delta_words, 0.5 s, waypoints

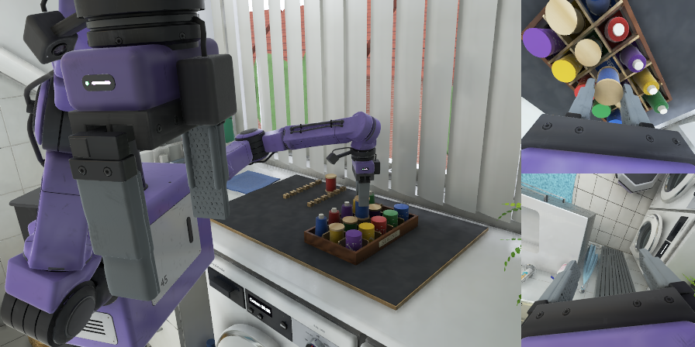R -66 128 255, 0 100 0, 32 0 95, 94. L 259 495 1130, 0 100 0, 8 0 100, 42. Base. Camera 622, -2 33 94, 100 7 0

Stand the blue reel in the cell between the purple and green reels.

R right 0 L down 19 close 10 B500500500
